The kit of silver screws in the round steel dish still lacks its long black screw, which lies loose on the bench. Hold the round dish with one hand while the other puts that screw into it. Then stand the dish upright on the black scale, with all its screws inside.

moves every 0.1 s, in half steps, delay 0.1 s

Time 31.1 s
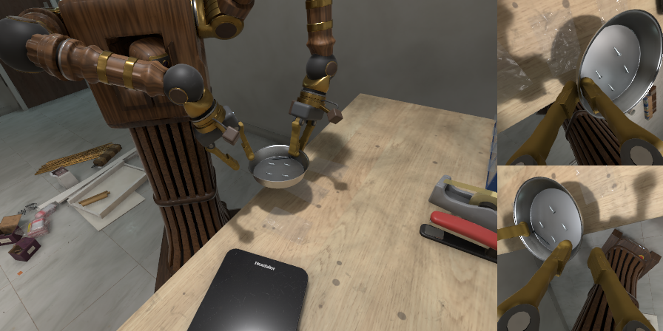C537 R488585379542590512414544473025e392516388 L524599395471591469438458434003e524476433

R394410516 L480502426e440532421
R395420519e398454482 L475502403e424540408
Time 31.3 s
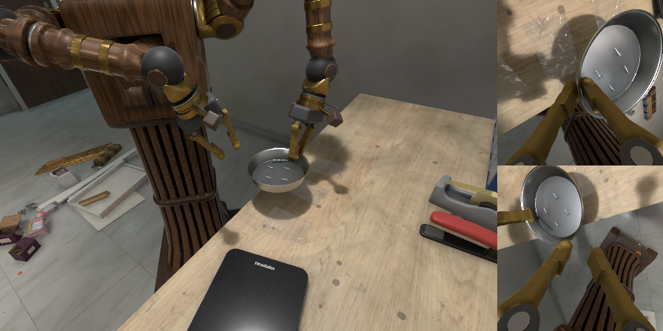C537 R480577379542590512414544473025e383510386 L522599390471591469438458434003e521477429

R404428519e408464490 L469502391
R425444517e430476495 L469502384
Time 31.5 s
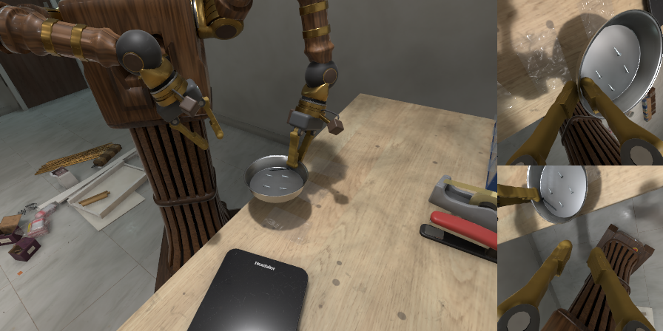C537 R471571381543590512414544473025e374504386 L520599381472591469438458433003e515478423

R447460515 L467502383
R470478509 L470504382499498502500
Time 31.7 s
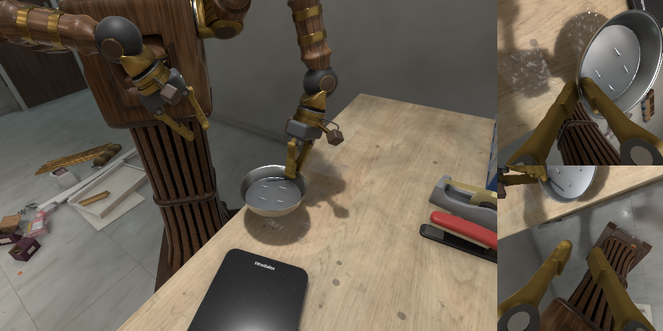C537 R466567382543590512414544473025e369501386 L518600371472591470438458433003e510481417

L468504381
L468502381
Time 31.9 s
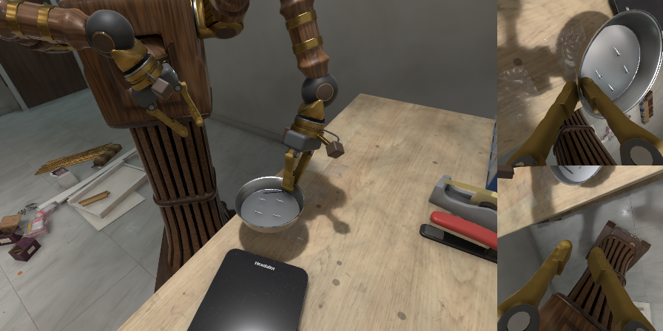C537 R465566382542590513414544473025e367500386 L515600361471591470439458433003e504485413

L468502381
L469500384e440594439
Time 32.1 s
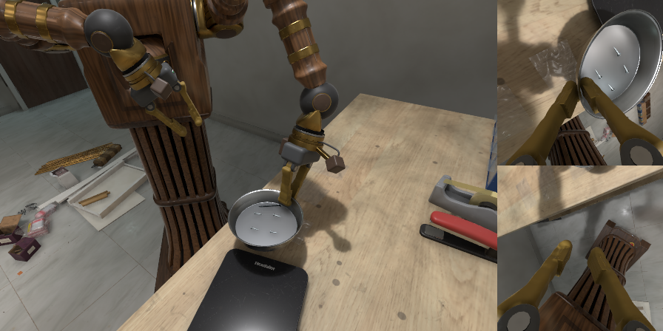C537 R465566382542590513414544473025e367500386 L512601351471591470439458433003e500489408

L469500384498498499500
L470500387
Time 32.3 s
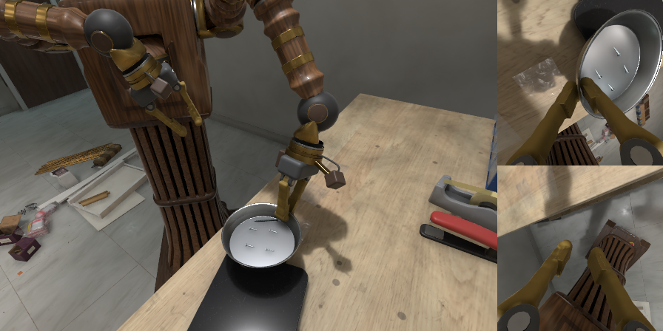C537 R465566382542590513414544473025e367500386 L510601341471591470439458432003e495495405

L471502392
L477516415
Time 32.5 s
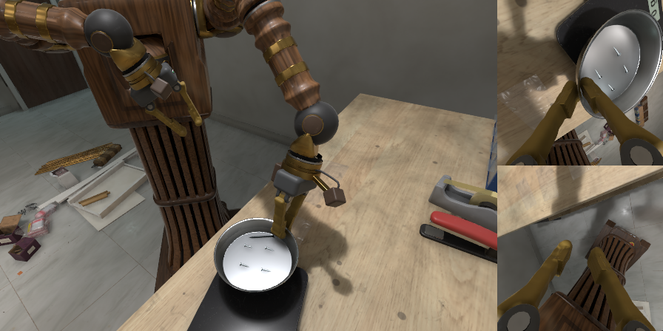C537 R465566382542590513414544473025e367500386 L507602332471591470439459432003e492501401

L483530441
R499498506 L493540471
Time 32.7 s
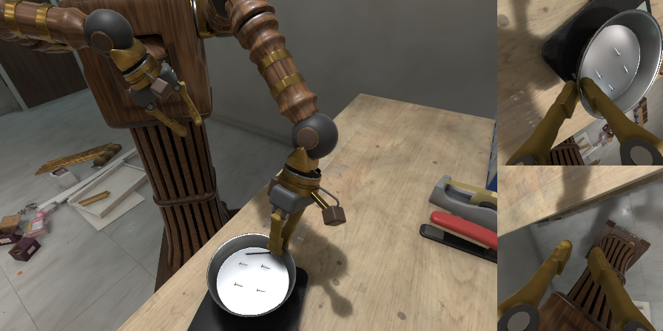C537 R465566382542590513414544473025e368500386 L505604325471591471439459432003e491507399

L498540490
L504534502
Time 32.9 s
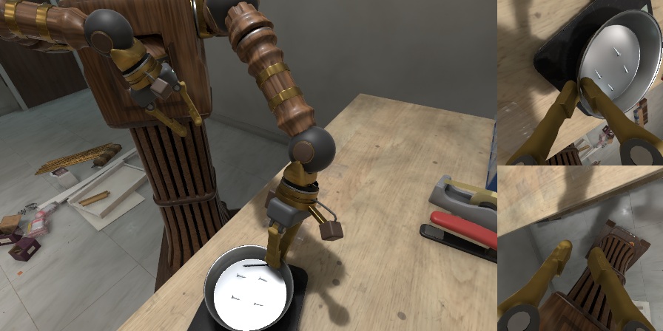C537 R465566382542590513414544473025e367500386 L505608323472591470439459432003e491512399

L502526505
hold
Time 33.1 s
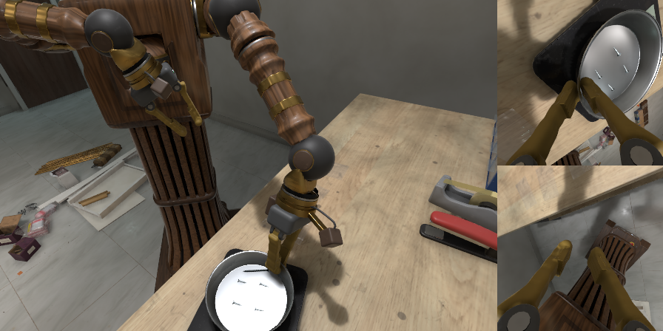C537 R465566382542590513414544473025e367500386 L505611323472591470439459432003e492514398

L501504507
hold
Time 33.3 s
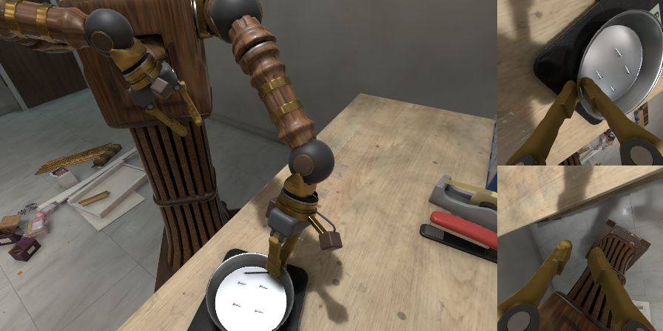C537 R465566382542590513414544473025e367500386 L505612323471591470439458432003e492515398

hold
hold
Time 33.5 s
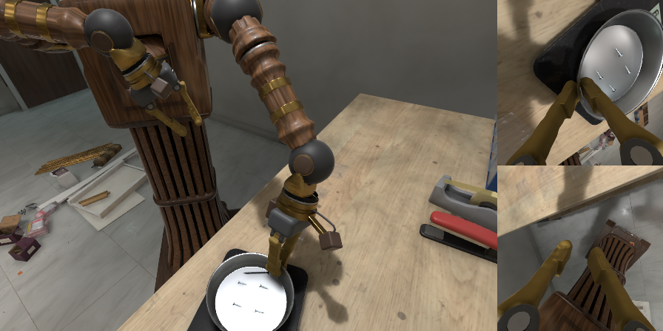C537 R464566382542590513414544473025e367500386 L505612323471591470439458432003e493515398

hold
L499498506
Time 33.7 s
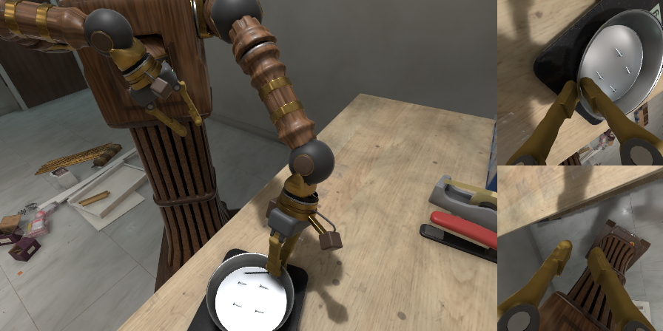C537 R464566382542590513414544473025e367500386 L505612323471591470439458432003e493515398

hold
hold
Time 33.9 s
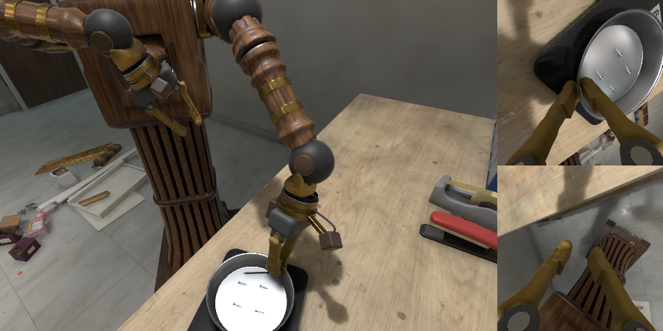C537 R464566382542590513414544473025e367500386 L505612323471591470439458432003e492515398

L499500506498500499510
L499500506498500499509
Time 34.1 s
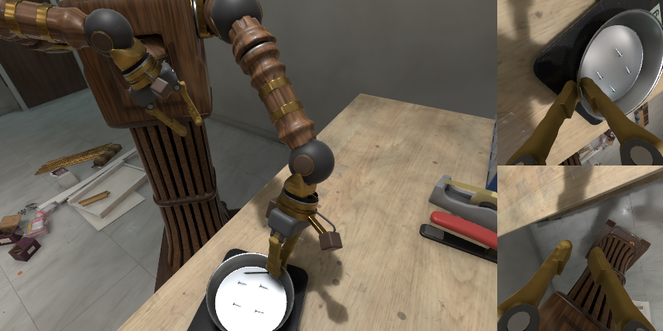C537 R464566382542590513414544473025e367500386 L505612323472591470439458432008e492515398

hold
hold
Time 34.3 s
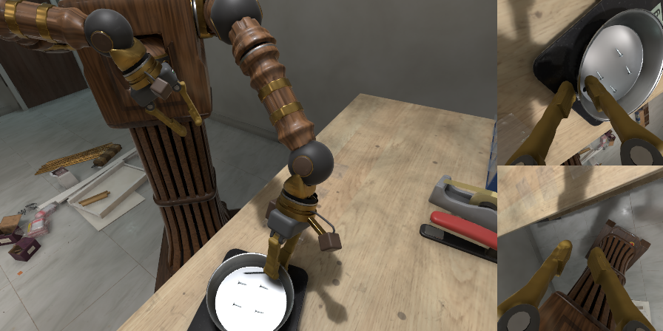C537 R464566382542590513414544473025e367500386 L505612323472591470439459433015e492515398

L501494507
hold
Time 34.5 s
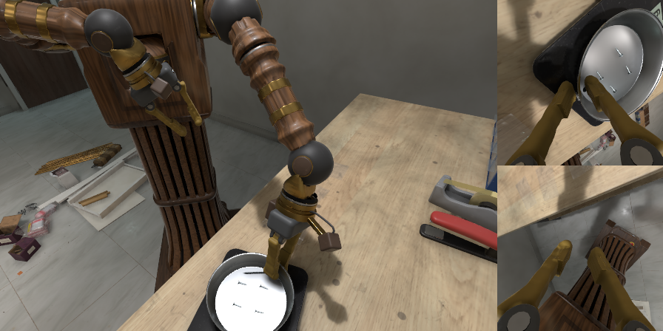C537 R464566382542590513414544473025e367500386 L505612323472591469439458433015e492515398

hold
L503486511
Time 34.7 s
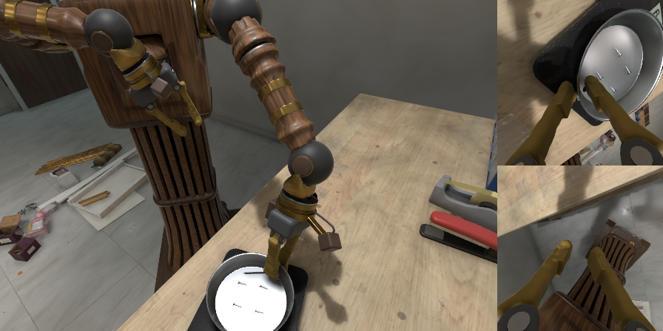C537 R464566382542590513414544473025e367500386 L505612323472591469439459433015e492515398

L508472515
L513452523
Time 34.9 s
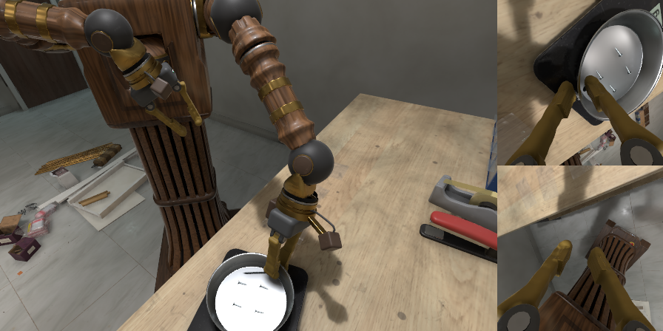C537 R465566382542590513414544473025e367500386 L506611324472591469439458433015e492514398

L518434530
L518422539e499468506
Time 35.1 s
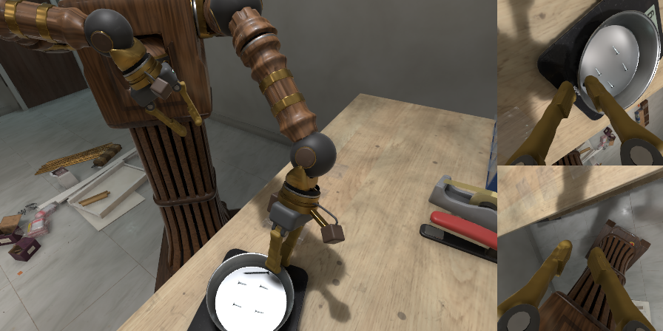C537 R465566382542590513414544473025e367500386 L507606325472591469439458433015e493509399

L514414546
L504408561
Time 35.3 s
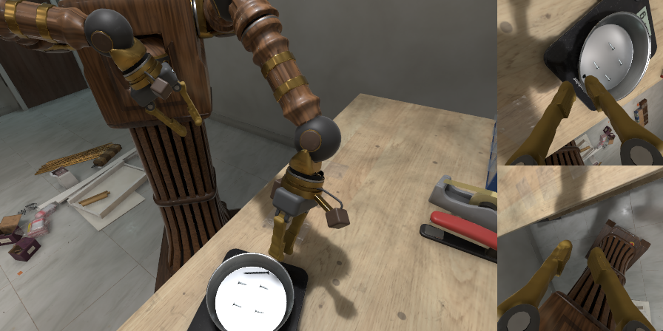C537 R465566382542590513414544473025e367500386 L508600328472591469439458433015e492502401

L496402572
L489404580
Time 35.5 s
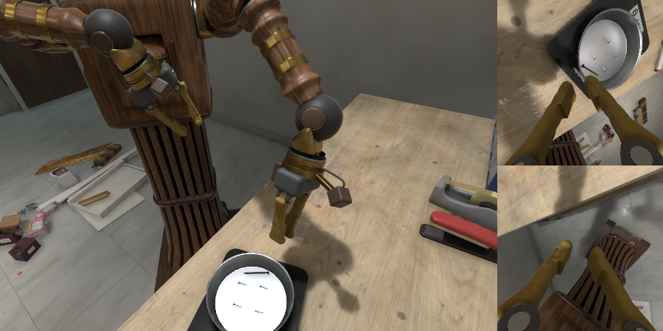C537 R465566382542590513414544473025e367500386 L508592333472591469439458433015e491493404

L488410578
L490430562e478462520
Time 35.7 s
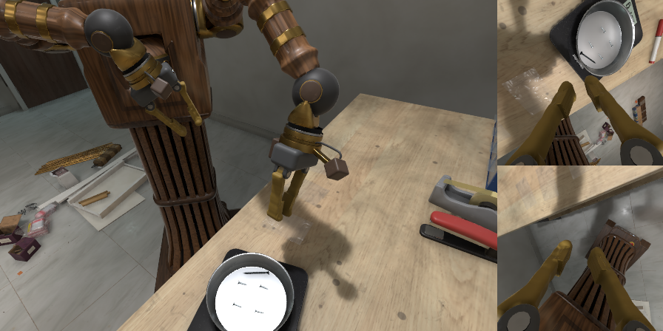C537 R464566382542590513414544473025e367500386 L507585340472591468439458433015e489484409

L492450545
L495474527
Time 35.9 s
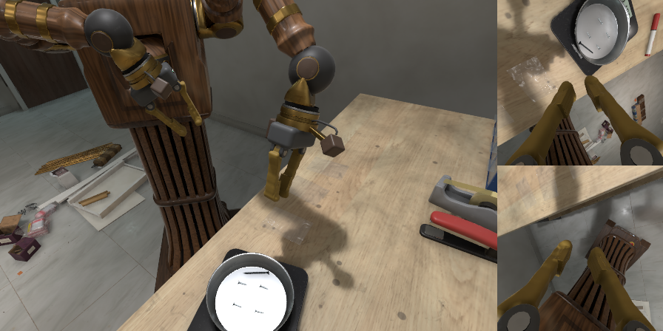C537 R464566382542590513414544473025e367500386 L507580344472591468439458433015e487479412

hold
hold
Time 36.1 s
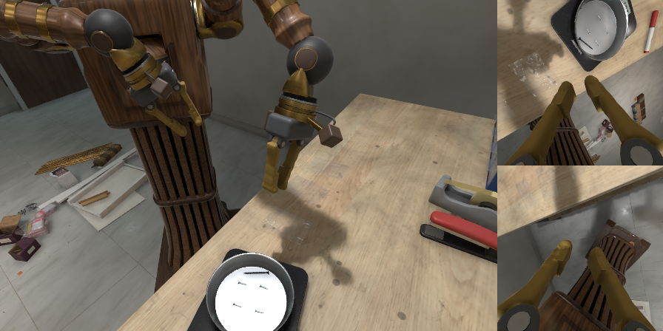C537 R464566382542590513414544473025e367500386 L506579345472591469439458433015e487478413

hold
L500498504
hold
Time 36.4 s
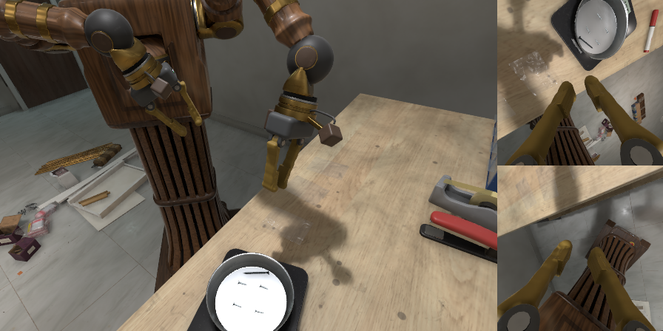C537 R464566382542590513414544473025e367500386 L506579345472591469439458433015e487478413

hold
hold
L500496504
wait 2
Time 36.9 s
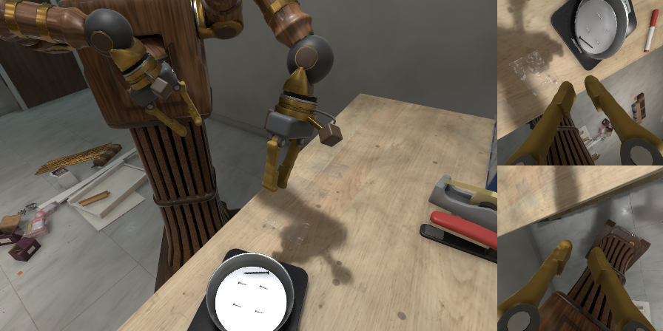C537 R464566382542590513414544473025e367500386 L506578345472591469439458433015e487478413

hold
hold
